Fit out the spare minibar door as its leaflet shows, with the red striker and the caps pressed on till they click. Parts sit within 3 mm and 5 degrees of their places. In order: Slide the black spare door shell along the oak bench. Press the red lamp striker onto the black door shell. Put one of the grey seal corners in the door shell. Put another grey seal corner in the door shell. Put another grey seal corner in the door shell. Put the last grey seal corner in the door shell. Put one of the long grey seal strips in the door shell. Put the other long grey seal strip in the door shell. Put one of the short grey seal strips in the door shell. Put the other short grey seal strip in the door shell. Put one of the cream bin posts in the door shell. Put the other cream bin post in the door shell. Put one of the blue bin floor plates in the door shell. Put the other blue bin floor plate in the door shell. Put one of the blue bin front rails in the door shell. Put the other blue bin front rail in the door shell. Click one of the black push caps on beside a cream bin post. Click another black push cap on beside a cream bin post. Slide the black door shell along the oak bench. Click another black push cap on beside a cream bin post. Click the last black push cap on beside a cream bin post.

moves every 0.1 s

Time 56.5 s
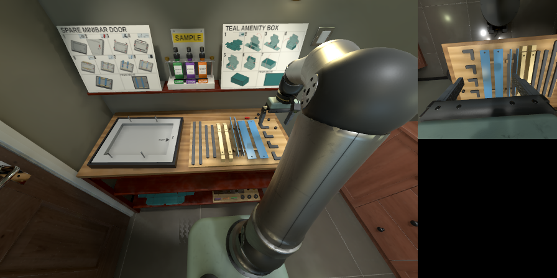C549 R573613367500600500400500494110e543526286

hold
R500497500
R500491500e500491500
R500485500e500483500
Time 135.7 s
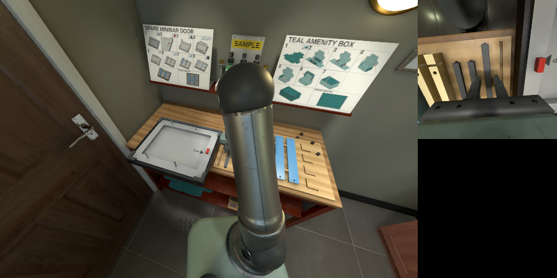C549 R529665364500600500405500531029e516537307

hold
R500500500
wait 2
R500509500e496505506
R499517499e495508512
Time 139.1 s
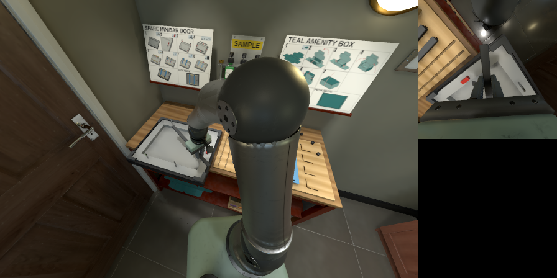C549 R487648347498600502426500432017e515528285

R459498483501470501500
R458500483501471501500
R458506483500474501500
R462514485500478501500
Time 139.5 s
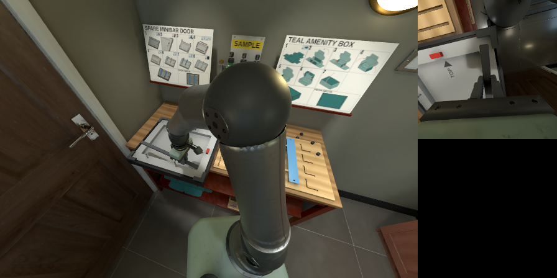C549 R468650340497600502461500408017e511529285

R476523490500487501500
R491527496500496501500e482510511
R499523500
R500515500
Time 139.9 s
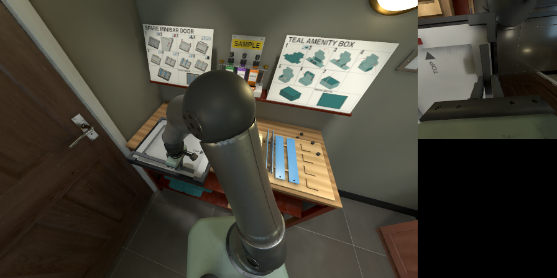C549 R464660338496600501469500405017e504533290

R501507500
hold
hold
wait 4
R497502494
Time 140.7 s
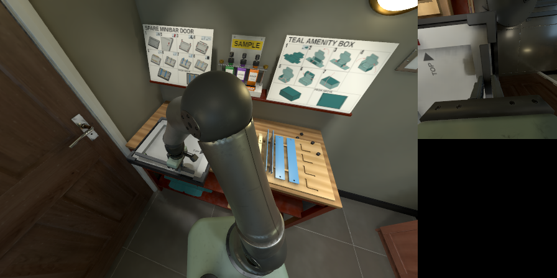C549 R464662338496600501468500405017e503534291

R495504489
R496506490
R498506494
R499505497
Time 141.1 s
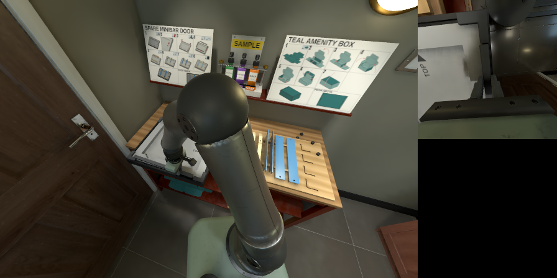C549 R463664334496600501468500405017e501534290

R500503499
R500502500
R500503500
R500504500
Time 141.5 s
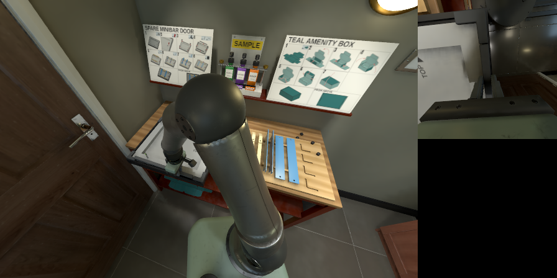C549 R463665334496600501468500405017e501535291

R500504500
hold
R501501500500500499500
R501502500
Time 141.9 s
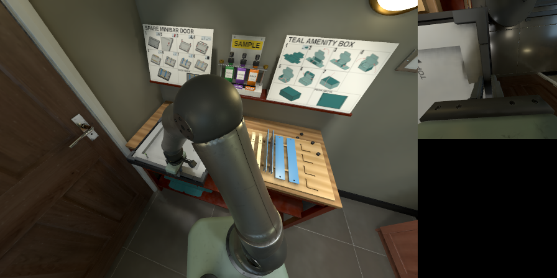C549 R463667334497600501468500405017e500536291

R500502500500500498500
R500501500
R500501500499500499500
R500501500499500499500
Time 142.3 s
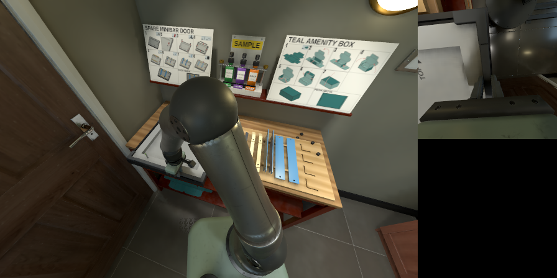C549 R463668334499600500469500405017e498536292

R499501501
hold
R500500500
hold
hold
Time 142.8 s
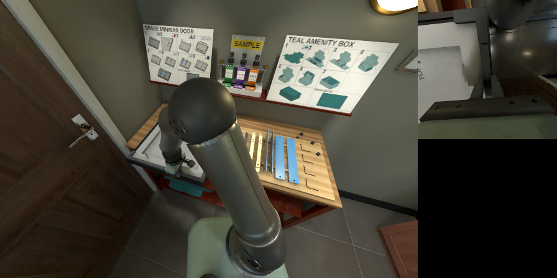C549 R463668334500600500469500405017e498537292

R500500500500500500510
R500500500500500500508
hold
hold
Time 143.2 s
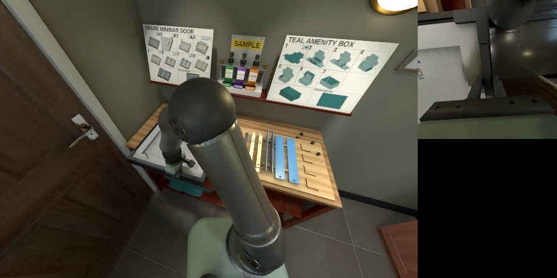C549 R463668334500600500469500405025e498537292

R501495500
R503486501500501500500
R515483506500507500500
R532489513500515500500
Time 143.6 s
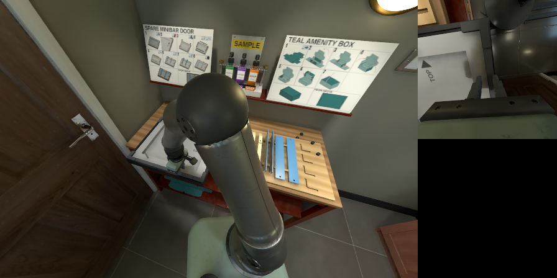C549 R468662336500600500461500408025e501534290

R544495517500522500500
R548499518500526500500
R546500518500528500504
R544500517500528500500
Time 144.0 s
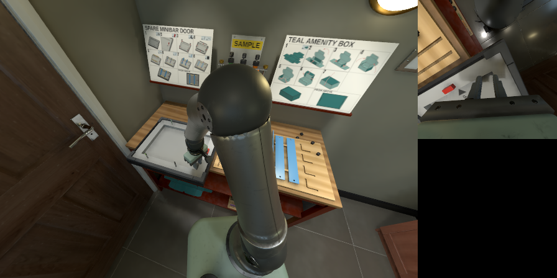C549 R486662343500600500432500427025e509532291

R542500516500528499500
R541500516500528499500
R541500516500528500500e505502508
R541500516500528500500
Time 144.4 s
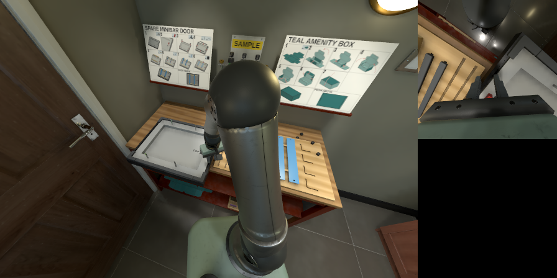C549 R507662351500600500405500468029e513532294

R542501516500528500500
R543502517500528500500
R542502517500526500500
R540502516500523500500
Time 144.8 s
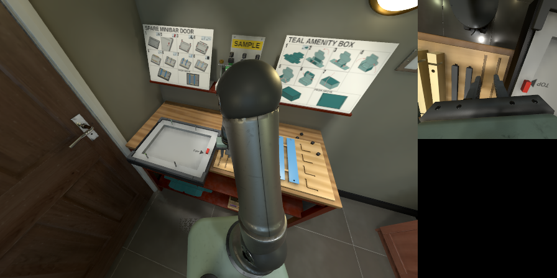C549 R526663358499600500400499509029e516534300

R536502514500519500500
R531503511500515499500
R523504509500510499500
R515505506500506500500
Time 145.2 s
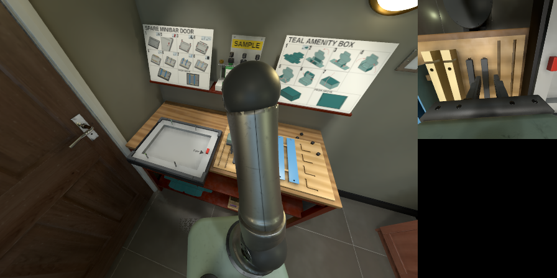C549 R538664363500600500404500529029e518537306

R508504503500503500500
hold
hold
hold
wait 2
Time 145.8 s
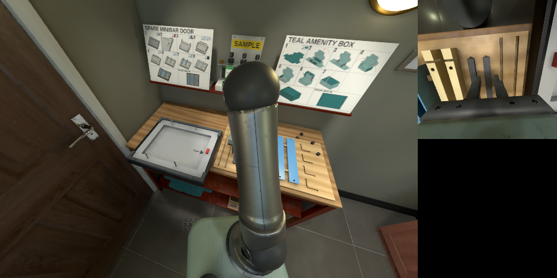C549 R539665363500600500405500531029e519537308

R500509500
R499517500
R499519500
R500516499
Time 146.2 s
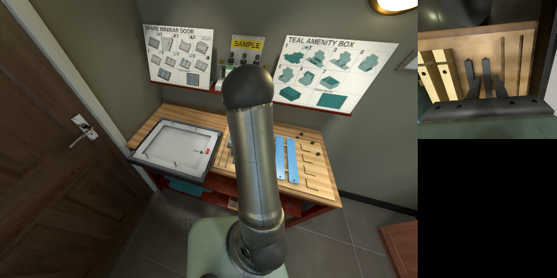C549 R539672363500600500405500531029e519540312

R500511499
R500507500501500500494
hold
R500501500500500500477
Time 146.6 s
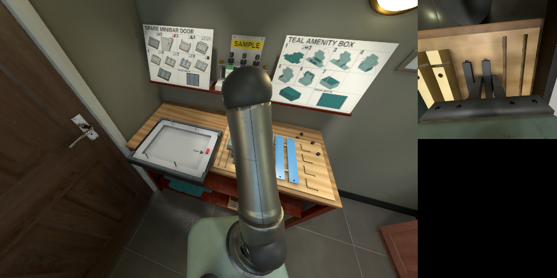C549 R539674363500600500405500531017e519542314

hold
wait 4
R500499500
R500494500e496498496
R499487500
